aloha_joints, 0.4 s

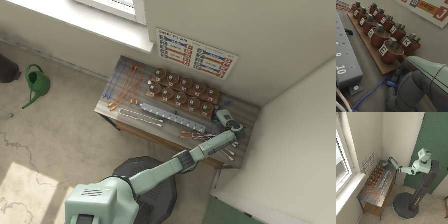R joints 40 43 49 37 -87 -72, 648 -309 -3, -7 10 -99, 83 56 0, 4, tips 22 39 129, 24 71 131, 8 53 89, -13 48 80. Torso joints 566. Base. Camera 231 -148 1519, 22 10 -97, 38 -92 0
[0.702, 0.745, 0.861, 0.652, -1.527, -1.255, 0.03, 0.022, 0.039, 0.129, 0.024, 0.071, 0.131, 0.008, 0.053, 0.089, -0.013, 0.048, 0.080, 0.566, 0.000, 0.000, 0.000]

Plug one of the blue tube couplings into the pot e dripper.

[0.702, 0.745, 0.852, 0.650, -1.524, -1.259, 0.00, 0.022, 0.044, 0.126, 0.025, 0.065, 0.129, 0.008, 0.053, 0.087, -0.013, 0.049, 0.078, 0.566, 0.000, 0.000, 0.000]
